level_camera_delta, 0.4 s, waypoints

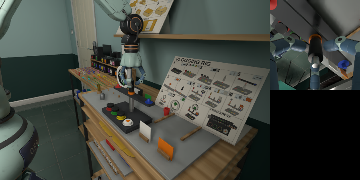R -15 213 618, 0 100 1, 79 1 -61, 34, tips 0 -25 132, 22 12 132, -21 13 132. Base. Camera 1195, 0 35 94, 100 -1 0

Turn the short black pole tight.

R500500500500398499499t500499500i500501500m499500500 B500500500
